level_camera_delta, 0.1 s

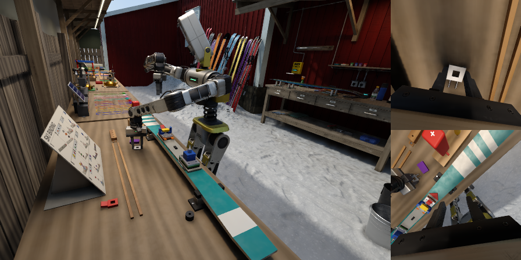R -222 222 1227, 0 100 0, 6 0 100, 49. L -309 502 990, 0 100 0, -98 0 -22, 37. Base. Camera 515, 2 36 93, 100 -6 0

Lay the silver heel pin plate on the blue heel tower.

R500500500 L500498500500500500490 B500500500
